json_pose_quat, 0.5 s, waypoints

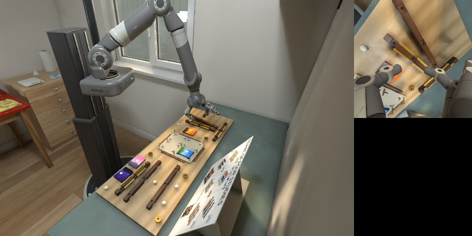R 582 130 96, 19 8 -98, 92 33 20, 54, tips 0 -40 167, 30 124 157, 0 37 168, -30 124 157. Base. Camera 622 -885 729, -15 83 -54, 98 19 1
{"arm": {"position": [0.582, 0.130, 0.096], "rotation": [0.055, 0.572, 0.814, 0.087], "gripper": 0.054, "thumb": [0.000, -0.040, 0.167], "index": [0.030, 0.124, 0.157], "middle": [0.000, 0.037, 0.168], "ring": [-0.030, 0.124, 0.157]}, "base": [0.000, 0.000, 0.000]}

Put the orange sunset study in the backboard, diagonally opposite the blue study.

{"arm": {"position": [0.560, 0.098, 0.096], "rotation": [0.071, 0.898, 0.433, 0.037], "gripper": 0.058, "thumb": [0.000, -0.042, 0.166], "middle": [0.000, 0.040, 0.168], "ring": [-0.030, 0.125, 0.157]}}
